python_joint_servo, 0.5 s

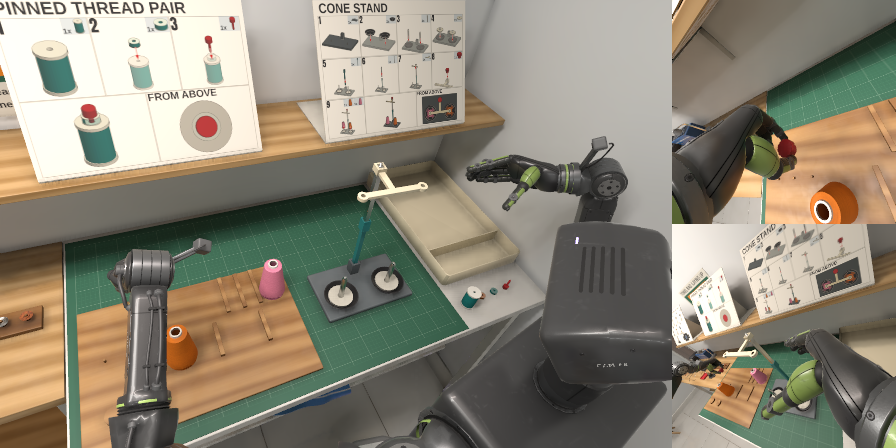R joints 26 51 37 126 98 -93 72, 358 -283 1183, 16 89 -42, 98 -18 0, 96, tips 15 -12 123, 21 106 124, 4 106 125, -13 107 122, -28 104 102. L joints 62 52 -45 85 52 -77 29, 601 373 953, 1 0 -100, -99 -14 -1, 14, tips 15 -26 124, 15 -65 125, 7 -45 63, -10 -42 56, -22 -42 51. Torso joints 380. Base. Camera 43 415 1681, 53 -48 -70, -56 -81 14
right.servo_j([0.447, 0.884, 0.650, 2.207, 1.708, -1.616, 1.251])
right.gripper.move(0.096)
right.move_thumb(0.015, -0.012, 0.123)
right.move_index(0.021, 0.106, 0.124)
right.move_middle(0.004, 0.106, 0.125)
right.move_ring(-0.013, 0.107, 0.122)
right.move_little(-0.028, 0.104, 0.102)
left.servo_j([1.086, 0.912, -0.783, 1.482, 0.904, -1.342, 0.508])
left.gripper.move(0.014)
left.move_thumb(0.015, -0.026, 0.124)
left.move_index(0.015, -0.065, 0.125)
left.move_middle(0.007, -0.045, 0.063)
left.move_ring(-0.010, -0.042, 0.056)
left.move_little(-0.022, -0.042, 0.051)
torso.move(0.380)
base.move(0.000, 0.000, 0.000)

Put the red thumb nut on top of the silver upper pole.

left.servo_j([1.222, 0.780, -0.790, 1.608, 0.937, -1.548, 0.541])
left.gripper.move(0.000)
left.move_thumb(0.016, -0.041, 0.120)
left.move_index(0.017, -0.052, 0.121)
left.move_middle(0.007, -0.044, 0.063)
left.move_little(-0.021, -0.042, 0.051)
